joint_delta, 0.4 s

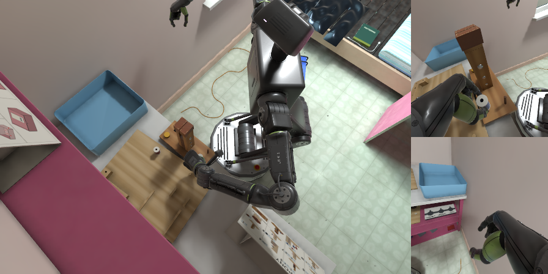R joints 27 93 -29 106 104 -48 15, 438 -398 206, -3 35 -94, 100 3 -2, 27, tips 15 18 125, 15 76 125, 6 44 74, -10 40 66, -21 39 60. L joints 12 100 -35 119 128 -38 -34, 326 309 124, -21 -26 -94, -77 64 0, 14, tips 15 -26 124, 16 -65 125, 7 -45 63, -10 -43 56, -22 -41 51. Torso joints 404. Base. Camera 304 646 1261, -1 -36 -93, -100 0 1

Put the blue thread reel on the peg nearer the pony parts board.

R500500500500501500500501t500499500i500500500m500500500r500500499l500500500 L489474521486468481526486t502487497i501511497m500500500r500500500l501501501 B500500500
